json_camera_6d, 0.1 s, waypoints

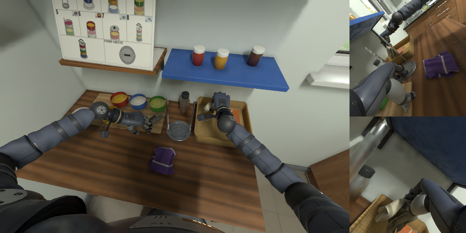R 210 -81 733, 6 -3 100, 6 -100 -3, 0, tips 15 36 125, 20 50 125, 4 51 126, -13 48 122, -28 49 109. L -159 77 682, 18 58 80, -97 23 4, 40, tips 15 -20 125, 21 -75 125, 4 -75 125, -13 -75 122, -28 -77 109. Base. Head 8 52. Camera 698, 0 -62 -79
{"right": {"position": [0.210, -0.081, 0.733], "rotation": [-0.996, -0.066, 0.060, 0.064, -0.997, -0.033], "gripper": 0.000, "thumb": [0.015, 0.036, 0.125], "index": [0.020, 0.050, 0.125], "middle": [0.004, 0.051, 0.126], "ring": [-0.013, 0.048, 0.122], "little": [-0.028, 0.049, 0.109]}, "left": {"position": [-0.159, 0.077, 0.682], "rotation": [0.159, 0.781, -0.604, -0.972, 0.232, 0.044], "gripper": 0.040, "thumb": [0.015, -0.020, 0.125], "index": [0.021, -0.075, 0.125], "middle": [0.004, -0.075, 0.125], "ring": [-0.013, -0.075, 0.122], "little": [-0.028, -0.077, 0.109]}, "base": [0.000, 0.000, 0.000], "head": [0.140, 0.908]}

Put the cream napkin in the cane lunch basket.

{"right": {"position": [0.215, -0.102, 0.767], "rotation": [-0.997, -0.061, 0.055, 0.061, -0.998, -0.005], "gripper": 0.000, "thumb": [0.017, 0.052, 0.119], "index": [0.020, 0.039, 0.122], "middle": [0.004, 0.046, 0.123], "ring": [-0.013, 0.047, 0.122], "little": [-0.028, 0.049, 0.109]}, "left": {"position": [-0.159, 0.077, 0.682], "rotation": [0.159, 0.781, -0.605, -0.972, 0.233, 0.045], "gripper": 0.039, "thumb": [0.015, -0.020, 0.125], "index": [0.021, -0.075, 0.125], "middle": [0.004, -0.075, 0.125], "ring": [-0.013, -0.075, 0.122], "little": [-0.028, -0.077, 0.109]}, "base": [0.000, 0.000, 0.000], "head": [0.142, 0.908]}
